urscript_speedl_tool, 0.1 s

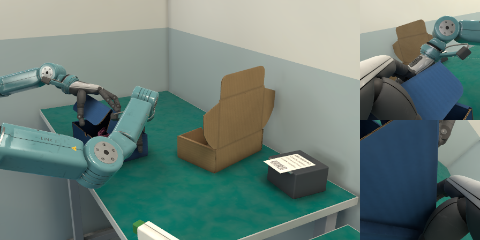R -129 523 1226, -2 98 18, -10 -18 98, 96, tips 15 -12 123, 21 98 126, 4 106 126. L -250 438 1205, 34 78 -52, -93 35 -10, 96, tips 16 10 123, 21 -105 124, 5 -106 126. Base. Camera 1374, 0 35 94, 100 0 0

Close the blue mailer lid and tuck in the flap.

speedl(in_tool([0.000, 0.000, 0.000, 0.00, 0.00, 0.00]), a=5) # right
rq_move(0) # right
set_thumb([0.000, 0.000, 0.000]) # right
set_index([0.000, 0.000, 0.000]) # right
set_middle([0.000, 0.000, 0.000]) # right
speedl(in_tool([-0.044, -0.026, 0.037, -0.04, -0.47, 0.31]), a=5) # left
rq_move(0) # left
set_thumb([0.000, 0.000, 0.000]) # left
set_index([0.000, 0.000, 0.000]) # left
set_middle([0.000, 0.000, 0.000]) # left
set_base([0.000, 0.000, 0.00])
